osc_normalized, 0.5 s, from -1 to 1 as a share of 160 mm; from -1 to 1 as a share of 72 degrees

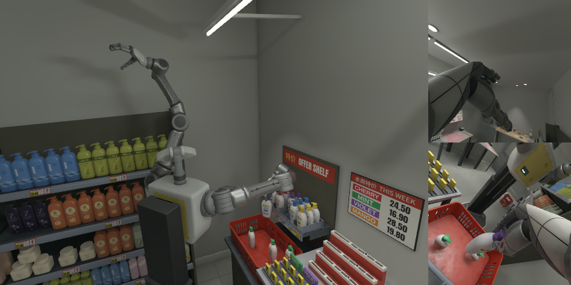R 636 -265 1060, -2 20 -98, -90 42 10, 18, tips 16 35 134, 26 69 135, 6 68 135, -11 47 60. L 61 356 2043, -63 76 -17, 57 30 -77, 104, tips 9 10 133, 25 -112 135, 6 -113 135, -11 -113 131. Base. Camera -729 -760 1855, 81 54 -25, 54 -84 -7

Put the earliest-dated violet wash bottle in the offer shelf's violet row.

[0.278, -0.566, 0.201, 0.007, -0.009, -0.482, 0.94, 0.000, 0.000, 0.000, 0.000, 0.000, 0.000, 0.000, 0.000, 0.000, 0.000, 0.000, 0.000, 0.000, -0.002, 0.000, 0.000, 0.000, 0.000, -1.00, 0.000, 0.000, 0.000, 0.000, 0.000, 0.000, 0.000, 0.000, 0.000, 0.000, 0.000, 0.000, 0.000, 0.000, 0.000]
